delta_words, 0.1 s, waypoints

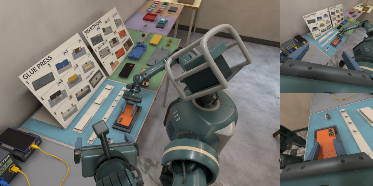R -39 885 806, -28 55 -79, -94 0 33, 45. L -76 441 303, -26 50 82, 97 12 23, 110. Base. Camera 932, 2 67 74, 100 -4 0

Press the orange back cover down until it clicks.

R left 11 up 12 near 21 tipaway 0 L right 0 B501500500
